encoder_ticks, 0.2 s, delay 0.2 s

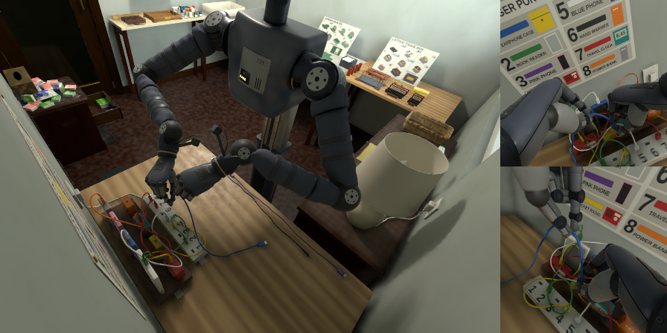R joints 55 29 -87 105 14 -45 81, 509 54 199, 9 41 -91, 91 34 24, 0, tips 15 36 124, 16 55 125, 7 44 65, -9 41 58, -21 40 52. L joints 25 45 -45 130 11 -60 66, 503 107 289, 32 -35 -88, -93 6 -36, 0, tips 15 -38 125, 16 -54 126, 6 -45 63, -10 -42 56, -22 -41 51. Torso joints 887. Base. Camera 708 497 856, -56 -42 -72, -69 71 12
2676,2380,1059,3241,2212,1540,2968,0,15,36,124,16,55,125,7,44,65,-9,41,58,-21,40,52,2331,2563,1534,3521,2175,1371,2798,0,15,-38,125,16,-54,126,6,-45,63,-10,-42,56,-22,-41,51,887,0,0,2048

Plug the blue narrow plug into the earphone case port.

2676,2380,1059,3241,2212,1540,2968,0,17,47,121,18,46,122,7,45,62,-10,42,57,-21,41,51,2331,2563,1534,3521,2175,1371,2797,17,15,-25,124,15,-69,125,6,-44,70,-10,-41,63,-21,-39,58,887,0,0,2048
